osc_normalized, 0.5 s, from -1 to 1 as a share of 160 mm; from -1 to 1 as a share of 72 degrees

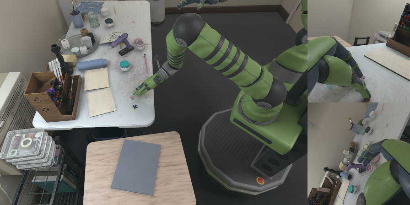R 641 -24 1014, 5 99 -14, 96 -9 -28, 118, tips 15 -28 141, 23 110 144, 6 110 144. L 587 454 762, 56 47 -68, 44 -86 -24, 16, tips 16 -18 147, 16 -64 144, 6 -34 81. Camera 45 892 1569, 42 -44 -80, -73 -68 -1

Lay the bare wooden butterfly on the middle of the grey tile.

[-0.003, -0.002, 0.001, 0.000, 0.000, 0.000, -1.00, 0.000, 0.000, 0.000, 0.000, 0.000, 0.000, 0.000, 0.000, 0.000, -0.148, -0.350, 0.000, 0.000, 0.000, 0.000, 0.75, -0.001, 0.002, -0.006, 0.000, 0.000, 0.000, 0.000, 0.000, 0.000]
